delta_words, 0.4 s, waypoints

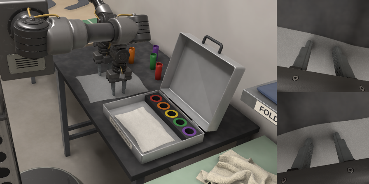R -48 849 1286, 0 100 0, -91 0 -42, 40. L -132 849 1468, 0 100 0, 91 0 42, 40. Base. Camera 863, 3 55 84, 100 -6 0

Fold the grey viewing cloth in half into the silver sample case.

R down 4 tipaway 0 L down 3 tipaway 0
